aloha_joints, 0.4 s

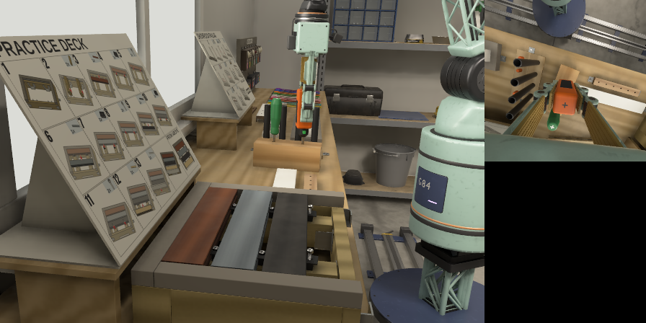R joints 8 17 130 0 33 13, 550 -76 164, 0 0 -100, 36 93 0, 41. Torso joints 17. Base. Camera 1185 1057 388, -35 -89 -28, -93 36 3
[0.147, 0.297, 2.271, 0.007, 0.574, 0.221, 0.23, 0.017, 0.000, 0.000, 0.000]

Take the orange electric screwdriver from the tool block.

[0.147, 0.243, 2.231, 0.006, 0.668, 0.221, 0.18, 0.017, 0.000, 0.000, 0.000]
